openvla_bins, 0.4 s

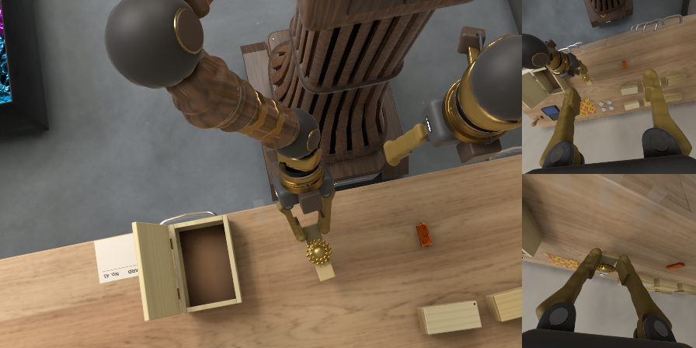R 85 90 920, 18 71 68, 95 -30 6, 25. L 218 -38 671, 0 21 98, 98 -20 4, 100. Camera 983, 0 -21 -98

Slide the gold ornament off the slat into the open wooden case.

62 131 114 128 122 110 0 128 128 128 128 128 128 255
